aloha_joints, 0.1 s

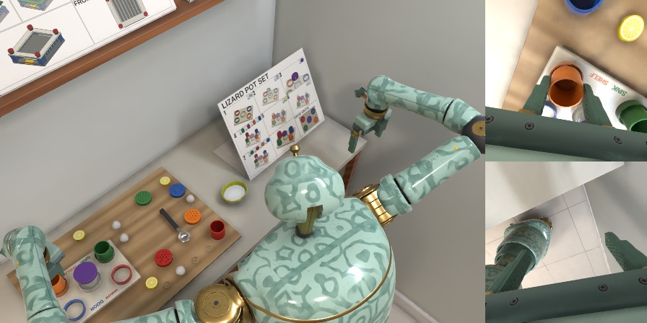R joints 40 130 -26 123 152 -94 39, 305 -458 185, -1 1 -100, 0 -100 -1, 110. L joints 99 74 -84 81 127 -116 71, 492 530 70, 0 0 -100, 43 -90 0, 45. Torso joints 258. Base. Camera -231 405 1199, 52 -37 -77, -58 -81 0
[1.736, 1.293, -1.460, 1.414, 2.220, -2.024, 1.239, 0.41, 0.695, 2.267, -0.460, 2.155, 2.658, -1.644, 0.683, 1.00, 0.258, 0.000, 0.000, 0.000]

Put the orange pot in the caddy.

[1.703, 1.292, -1.461, 1.412, 2.190, -1.976, 1.212, 0.32, 0.690, 2.266, -0.454, 2.154, 2.658, -1.644, 0.686, 1.00, 0.258, 0.000, 0.000, 0.000]
